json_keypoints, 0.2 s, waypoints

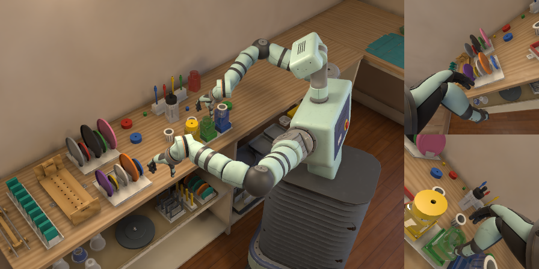R 535 27 143, -1 -1 -100, 96 -30 0, 62, tips 13 2 105, 20 76 105, 5 76 106. L 484 465 201, 0 0 -100, -99 -14 0, 60, tips 13 -3 104, 20 -75 105, 6 -76 105. Base. Camera -126 1331 1361, 34 -65 -68, -89 -46 0
{"right": {"points": [535.8, 28.6, 263.4, 496.0, 39.4, 143.5, 574.3, 15.2, 143.3], "thumb": [12.8, 1.7, 104.5], "index": [20.4, 76.5, 105.4], "middle": [5.3, 76.1, 105.7]}, "left": {"points": [484.1, 465.6, 321.0, 444.4, 459.9, 201.0, 523.8, 470.8, 201.0], "thumb": [12.9, -2.7, 104.4], "index": [20.4, -75.0, 105.4], "middle": [5.6, -75.8, 105.4]}, "base": [0.0, 0.0, 0.000]}

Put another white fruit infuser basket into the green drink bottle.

{"right": {"points": [570.5, 18.8, 273.8, 531.0, 25.3, 153.7, 610.4, 11.8, 153.9], "thumb": [12.8, 2.7, 104.5], "index": [20.4, 76.2, 105.4], "middle": [5.3, 75.8, 105.7]}, "left": {"points": [484.4, 465.2, 320.9, 444.6, 459.7, 201.0, 524.2, 470.6, 200.9], "thumb": [12.9, -2.4, 104.5], "index": [20.4, -75.2, 105.4], "middle": [5.5, -76.3, 105.4]}}
